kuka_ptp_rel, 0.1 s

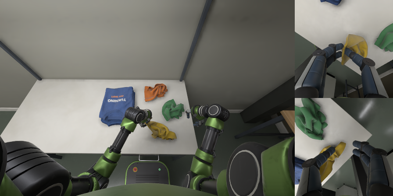R joints 24 -10 123 35 -92 123, 410 -299 1040, 0 0 -100, -76 -65 0, 44, tips 0 -31 145, 12 30 147, -12 30 147. L joints -28 -9 113 17 -68 153, 409 12 992, 1 0 -100, 59 -80 1, 1, tips 0 8 145, 12 -9 147, -12 -10 147. Torso joints 803. Base. Head 0 57. Camera 102 -1 1795, 54 0 -84, 0 -100 0

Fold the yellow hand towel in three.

L: PTP_REL {A1 0.50, A2 0.27, A3 2.45, A4 -0.60, A5 -2.26, A6 0.97}
L: GRIP(0.0)
